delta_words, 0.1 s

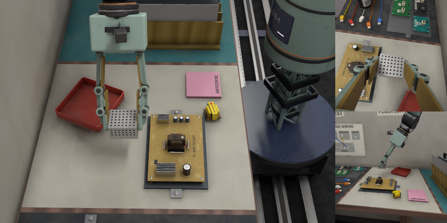R -102 815 686, 2 84 -55, -100 2 0, 64. Base. Camera 941, 0 75 66, 100 0 0

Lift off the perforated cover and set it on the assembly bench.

R left 19 down 38 near 2 cw 1 tipleft 1 close 11 B500500500
